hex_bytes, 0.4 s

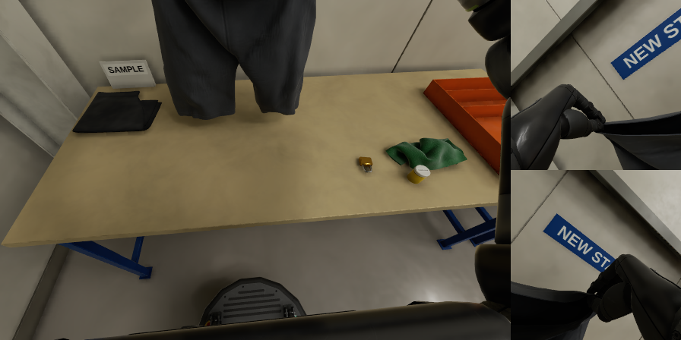R 102 34 636, -7 67 74, -6 -75 66, 0, tips 15 35 122, 20 46 124, 3 43 123, -13 47 121, -28 49 109. L -220 33 607, -6 66 74, 6 75 -66, 0, tips 14 -43 125, 22 -49 125, 9 -52 127, -13 -47 121, -27 -49 109. Base. Head -5 52. Camera 585, 0 81 59, 100 0 0

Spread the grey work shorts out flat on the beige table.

800800800800800800FFF800800800800800800800800800800800800800800800800800800800800800FE5800800800800800800800800800800800800800800800800800800800800
